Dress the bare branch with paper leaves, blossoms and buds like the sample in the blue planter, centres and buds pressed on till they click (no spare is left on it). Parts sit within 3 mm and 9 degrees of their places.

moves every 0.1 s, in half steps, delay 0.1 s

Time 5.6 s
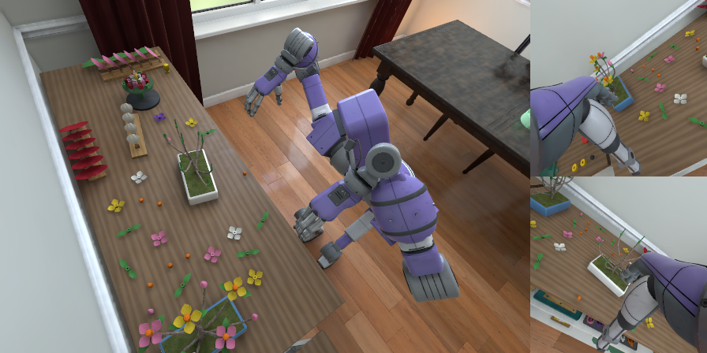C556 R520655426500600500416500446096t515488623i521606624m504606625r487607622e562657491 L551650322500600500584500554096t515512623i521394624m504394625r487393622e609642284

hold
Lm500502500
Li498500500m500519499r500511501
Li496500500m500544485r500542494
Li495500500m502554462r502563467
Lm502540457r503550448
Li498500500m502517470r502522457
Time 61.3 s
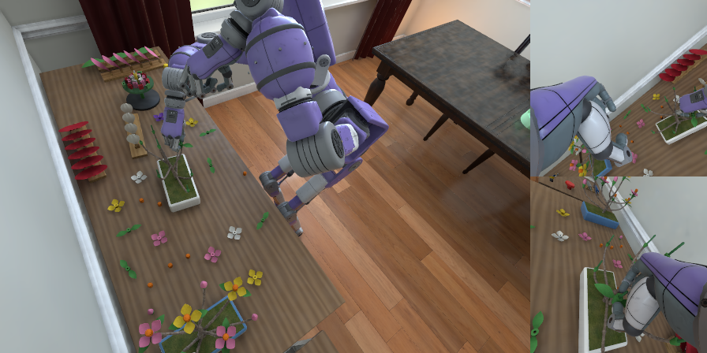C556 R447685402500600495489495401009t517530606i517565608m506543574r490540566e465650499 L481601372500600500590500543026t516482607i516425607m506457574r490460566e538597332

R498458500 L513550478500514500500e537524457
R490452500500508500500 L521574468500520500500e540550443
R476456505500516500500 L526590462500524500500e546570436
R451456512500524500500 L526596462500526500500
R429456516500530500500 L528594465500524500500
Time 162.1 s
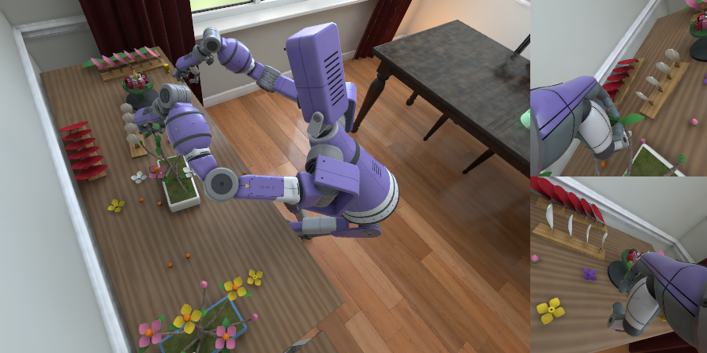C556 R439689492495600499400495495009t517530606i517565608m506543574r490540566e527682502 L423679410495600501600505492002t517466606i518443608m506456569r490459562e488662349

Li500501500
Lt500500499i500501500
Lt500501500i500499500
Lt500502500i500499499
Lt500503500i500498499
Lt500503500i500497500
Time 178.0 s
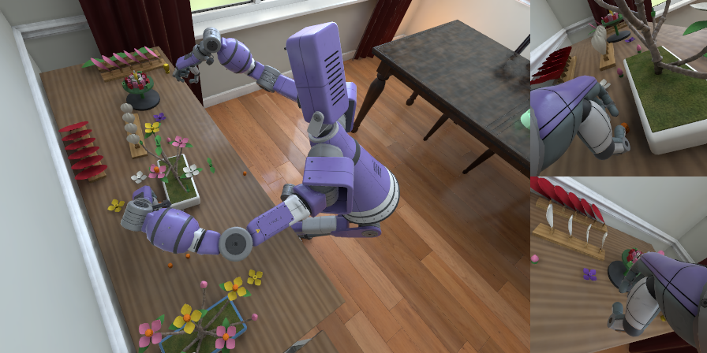C556 R439689492495600499400495495009t517530606i517565608m506543574r490540566e527682502 L428723364517596521555508417010t518470606i518436608m506457574r490460566e501685315

L502522500
L500512500
L500504500
hold
Lt500497500i500502500
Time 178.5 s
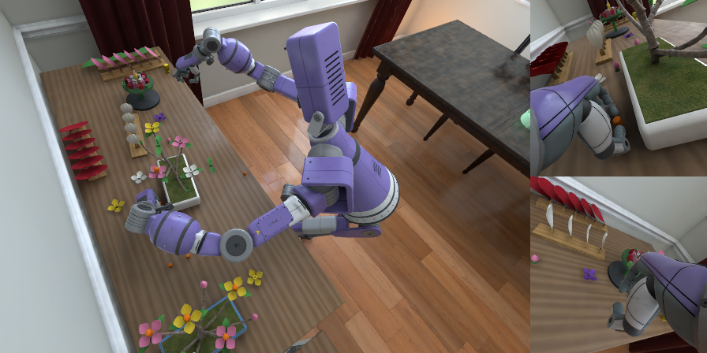C556 R439689492495600499400495495009t517530606i517565608m506543574r490540566e527682502 L428728365517596521555508417010t518470606i518436608m506457574r490460566e502688315

Lt500499500i500501500
Lt500496499i500503499m500500498r500500498
Lt500497500i500503500m500500501r500500501
Lt500499499i500502499m500500501r501500500
Lt500498499i500503499m500500498r500500498
Lt501497498i501504498
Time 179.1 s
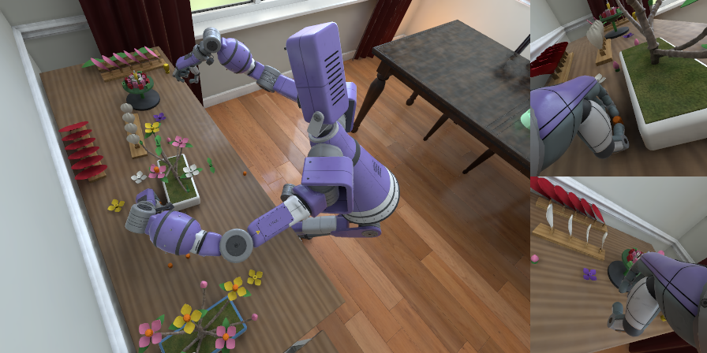C556 R439689492495600499400495495009t517530606i517565608m506543574r490540566e527682502 L428728365517596521555508417005t518467606i518439607m506457574r490460566e502688315

Lt501496499m500500497r500500497
Lt500496499i500504499m500500497r500500497
Lm500500497
Li501504499m500500497r500500497
L500496500t500496498i501505498m500500497r500499497
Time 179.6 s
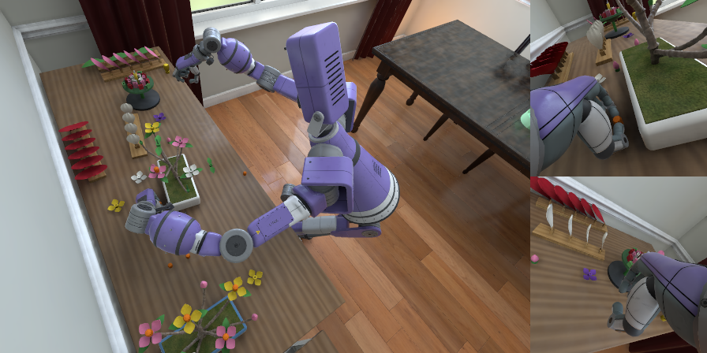C556 R439689492495600499400495495009t517530606i517565608m506543574r490540566e527682502 L428728365517596521555508417003t518466606i518440607m506457569r490460561e502688315

L498472500m500500497
L496442499m500500497r500499498
L492416500500496500500
L485398503500494500500m500499498r500499498
L478390508500490500500e480444518
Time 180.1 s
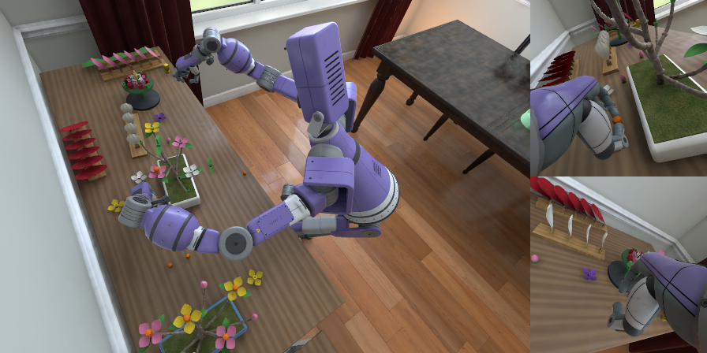C556 R439689492495600499400495495009t517530606i517565608m506543574r490540566e527682502 L427714365517596521556509418003t517466606i518440607m506457564r490458557e500683315

L473394513500486500500e476442526
L467394520500482500500t501496499i501504499m500499499r500499500e477440534
L468400528500480500500
L469398543500476500500
L474406556500474500500t500497499i500503498m500500501
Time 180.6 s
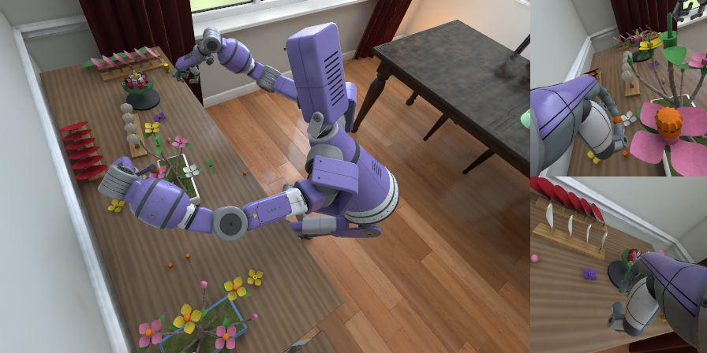C556 R439689492495600499400495495009t517530606i517565608m506543574r490540566e527682502 L419685371514596524568509427004t518466606i519440608m506455563r490457556e495668323

L484418570500472502500r500501501
L494430580500470502500t500498499i500502499m500501502r500501502
L506446591500472500500m500501502
L517460599500476500500t500497499i500503499e496474530
L528482602500480500500e500484518
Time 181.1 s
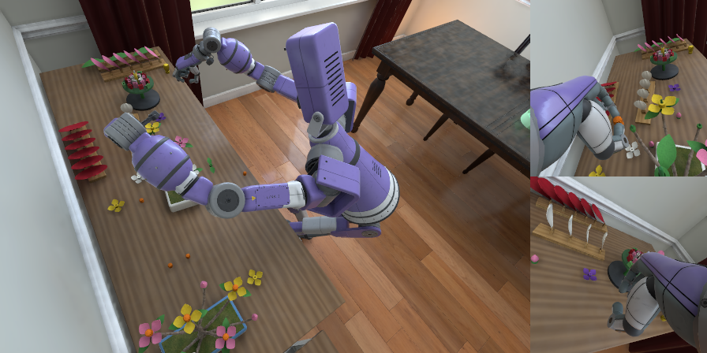C556 R439689492495600499400495495009t517530606i517565608m506543574r490540566e527682502 L417666392507596526584508447004t518467606i518440608m506456565r490458558e491657334

L536500593500484500500
L530520565
L518528540502498500500
L509520516
hold
